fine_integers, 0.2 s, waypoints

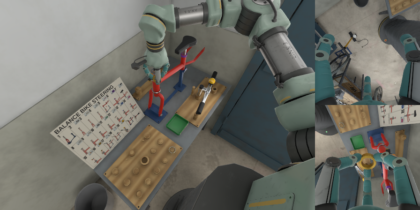R 530 -336 404, 0 0 -100, 67 -75 1, 30, tips 0 -23 146, 20 12 146, -21 12 145. L 408 349 594, 0 0 -100, 0 -100 0, 142, tips 0 82 147, 71 -41 147, -71 -41 147. Base. Camera 246 47 897, 34 -45 -82, -82 -57 -3
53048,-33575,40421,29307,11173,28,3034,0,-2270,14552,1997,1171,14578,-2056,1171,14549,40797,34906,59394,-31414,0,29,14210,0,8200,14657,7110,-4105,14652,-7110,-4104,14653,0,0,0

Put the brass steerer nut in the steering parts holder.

49815,-29974,37997,30362,8203,-10,1565,0,-160,13509,-717,-424,12892,665,-405,12881,40832,34938,59369,-31406,1,21,14210,0,8202,14656,7110,-4105,14652,-7111,-4104,14652,-11,-6,-2
